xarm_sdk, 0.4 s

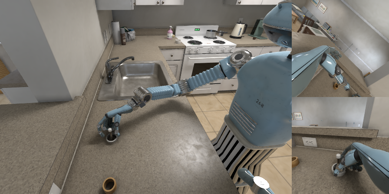R 724 -14 35, 4 62 -78, 100 2 7, 27, tips 18 53 128, 17 124 128, 7 70 79, -9 63 71, -21 60 62. L 484 358 328, 49 -86 -16, -86 -50 5, 108, tips 16 -23 126, 25 -155 127, 7 -155 127, -11 -156 122, -28 -156 103. Camera 595 399 557, -7 -79 -60, -100 9 0
right.set_servo_cartesian([724.0, -13.9, 34.8, 174.9, -38.1, 94.2])
right.set_gripper_position(214)
right.move_thumb(17.9, 53.1, 128.1)
right.move_index(16.5, 123.9, 127.7)
right.move_middle(6.8, 69.6, 78.7)
right.move_ring(-9.3, 62.6, 71.1)
right.move_little(-20.6, 60.0, 62.3)
left.set_servo_cartesian([483.9, 357.5, 328.0, 164.2, -80.2, -44.4])
left.set_gripper_position(850)
left.move_thumb(16.1, -22.9, 126.3)
left.move_index(24.9, -155.3, 127.3)
left.move_middle(6.5, -155.1, 127.3)
left.move_ring(-11.4, -155.8, 122.4)
left.move_little(-28.0, -155.7, 103.1)

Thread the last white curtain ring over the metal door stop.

right.set_servo_cartesian([723.8, -17.7, 60.5, 174.9, -38.1, 94.2])
right.set_gripper_position(435)
right.move_thumb(16.6, 34.3, 127.0)
right.move_index(16.5, 143.9, 127.7)
right.move_middle(7.4, 69.5, 80.2)
right.move_ring(-9.2, 62.7, 71.5)
right.move_little(-19.8, 60.3, 62.8)
left.set_servo_cartesian([483.8, 357.5, 328.1, 164.4, -80.2, -44.6])
